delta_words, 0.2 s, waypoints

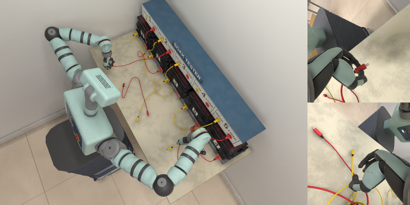R 211 1158 225, 29 95 14, -95 30 -2, 13, tips 14 22 90, 14 57 92, 6 37 62. L -260 1203 763, 45 88 15, 53 -40 75, 2, tips 15 -28 90, 16 -47 91, 6 -37 53. Base. Camera 1265, 2 93 38, 100 -2 0

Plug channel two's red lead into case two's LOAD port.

R left 15 tipnear 4 cw 12 tipleft 7 close 1t498499499i499500500m500500500 L right 10 up 5 away 15 tipaway 6 cw 13 tipright 5 close 1t501490495i502510494m500500500 B500500500
